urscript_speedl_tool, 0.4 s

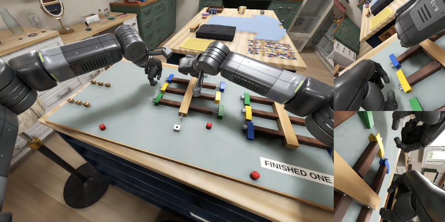R 103 328 542, 35 70 62, -87 0 50, 23, tips 15 21 124, 15 73 126, 6 43 74, -10 40 66, -21 39 60. L -50 333 494, 5 100 -1, -31 1 -95, 8, tips 18 -31 107, 18 -64 108, 7 -44 74, -10 -40 66, -22 -39 59. Base. Camera 391, -2 72 70, 100 2 0

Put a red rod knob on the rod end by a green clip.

speedl(in_tool([0.091, -0.118, -0.144, 0.18, -0.13, 0.16]), a=5) # right
rq_move(194) # right
set_thumb([0.000, 0.000, 0.000]) # right
set_index([0.000, 0.000, 0.000]) # right
set_middle([0.000, 0.000, 0.000]) # right
set_ring([0.000, 0.000, 0.000]) # right
set_little([0.000, 0.000, 0.000]) # right
speedl(in_tool([-0.007, 0.183, 0.061, 0.02, 0.02, 0.02]), a=5) # left
rq_move(234) # left
set_thumb([0.000, 0.000, 0.000]) # left
set_index([0.000, 0.000, 0.000]) # left
set_middle([0.000, 0.000, 0.000]) # left
set_ring([0.000, 0.000, 0.000]) # left
set_little([0.000, 0.000, 0.000]) # left
set_base([0.000, 0.000, 0.000])
